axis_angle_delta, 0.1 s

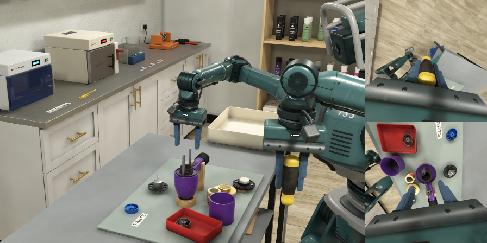R 415 -330 1049, 0 0 -100, 76 -65 1, 59. L 428 298 1215, 0 1 -100, 88 -47 0, 29. Base. Camera 890 998 1622, -31 -89 -33, -95 32 2

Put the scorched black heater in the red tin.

right position: 0.0 0.0 -0.6
left position: 0.0 0.0 0.0; gripper: 0.1
